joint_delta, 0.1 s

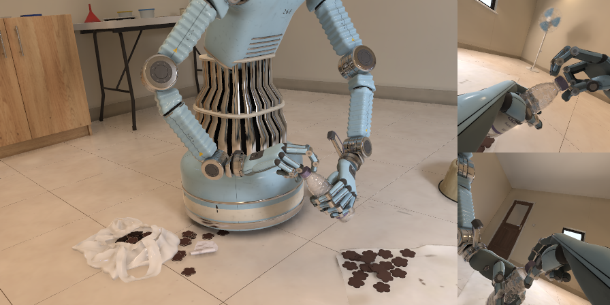R joints 11 50 -45 79 41 60 7, 442 -201 319, 51 49 -71, 72 20 66, 42, tips 16 59 128, 26 118 128, 7 118 127, -10 63 72, -21 61 62. L joints 65 17 -92 45 26 31 83, 461 -170 228, -58 -62 -53, -74 67 2, 6, tips 16 -71 128, 26 -99 128, 7 -89 128, -11 -98 122, -28 -126 107. Torso joints 23. Camera 1053 -1039 739, -69 64 -32, 70 71 -7

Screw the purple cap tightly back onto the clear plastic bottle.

R500500500500500500500501t500499500i500500500m500501500r500500499l501500500 L500500500501500500500494t502488497i498510498m500503499r500500500l500500500
